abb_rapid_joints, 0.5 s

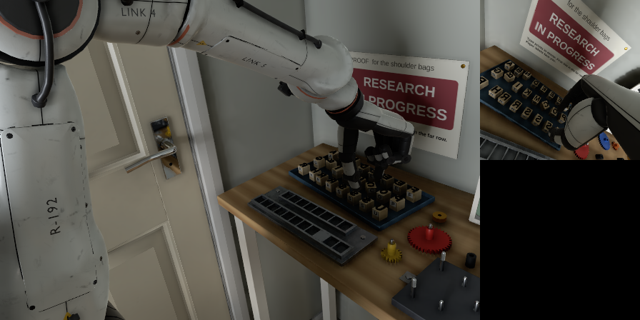R joints 24 6 112 -26 30 19, 596 -254 85, 0 1 -100, 79 -62 0, 24, tips 21 35 177, 21 98 178, 9 61 105, -14 57 94, -30 55 84. Torso joints 421. Camera -93 -308 494, 80 39 -45, 36 -92 -15
MoveAbsJ [24.5,6.4,112.2,-25.6,30.3,19.5], vmax, fine, tool0;
g_MoveTo 23.7;
Set_thumb [20.8,34.7,176.7];
Set_index [21.5,97.9,178.3];
Set_middle [8.8,61.4,105.2];
Set_ring [-14.0,57.2,94.2];
Set_little [-30.0,55.2,84.3];
Set_torso [421.2];

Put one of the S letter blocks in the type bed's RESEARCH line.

MoveAbsJ [24.3,7.9,114.7,-29.4,27.0,25.7], vmax, fine, tool0;
g_MoveTo 18.9;
Set_thumb [21.8,38.7,176.7];
Set_index [21.5,93.0,178.3];
Set_middle [8.7,61.5,105.2];
Set_ring [-14.1,57.9,93.9];
Set_little [-30.2,55.3,84.0];
